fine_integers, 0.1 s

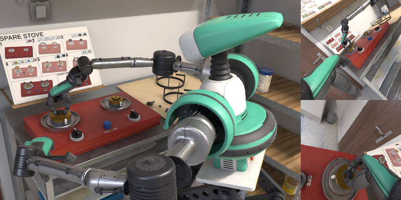R 678 102 114, 2 -1 -100, 84 54 1, 25, tips 15 26 124, 24 66 125, 6 66 125, -10 43 56, -22 42 51. L 478 382 120, 23 -32 -92, -52 76 -39, 90, tips 15 6 125, 21 -99 126, 4 -99 125, -12 -100 122, -28 -99 104. Base. Camera -115 938 729, 38 -81 -44, -89 -44 5
67785,10160,11395,14954,27330,42,2470,1501,2616,12429,2381,6551,12497,575,6620,12508,-999,4320,5615,-2185,4166,5105,47849,38189,12028,-8818,28255,-5753,8989,1536,575,12476,2101,-9945,12565,407,-9882,12524,-1242,-9991,12159,-2801,-9934,10442,0,0,0

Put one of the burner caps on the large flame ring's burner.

67809,10157,11251,14953,27328,42,2799,1491,2386,12431,2394,6746,12491,576,6822,12509,-1028,4267,5567,-2122,4083,5171,47855,38190,12026,-8818,28255,-5753,8993,1542,586,12493,2099,-9962,12561,406,-9898,12523,-1244,-9975,12161,-2814,-9989,10467,4,1,0
